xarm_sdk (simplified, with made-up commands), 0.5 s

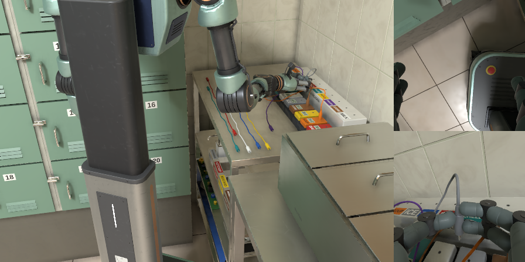R 587 -448 1021, 80 -58 -15, -59 -78 -20, 4, tips 0 -13 130, 12 8 131, -12 10 131. L 216 264 607, 15 3 -99, 0 -100 -3, 126, tips 0 75 145, 12 -74 147, -12 -74 147. Base. Camera -962 -594 1641, 81 32 -49, 35 -93 -3
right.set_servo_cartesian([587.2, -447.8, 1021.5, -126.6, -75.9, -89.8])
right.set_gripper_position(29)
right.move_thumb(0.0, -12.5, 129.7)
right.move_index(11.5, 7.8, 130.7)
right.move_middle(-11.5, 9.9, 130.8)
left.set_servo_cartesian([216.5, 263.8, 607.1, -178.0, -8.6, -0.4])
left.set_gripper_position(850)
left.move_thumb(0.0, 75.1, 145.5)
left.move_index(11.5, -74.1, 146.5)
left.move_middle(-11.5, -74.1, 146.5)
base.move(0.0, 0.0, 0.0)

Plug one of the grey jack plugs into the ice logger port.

right.set_servo_cartesian([593.8, -447.8, 982.0, -174.0, -85.0, -50.7])
right.set_gripper_position(0)
right.move_thumb(0.0, -3.7, 124.5)
right.move_index(11.5, 0.8, 126.7)
right.move_middle(-11.5, 1.9, 126.7)
left.set_servo_cartesian([216.1, 263.7, 607.2, -178.1, -8.6, -0.4])
base.move(0.2, 0.0, 0.0)
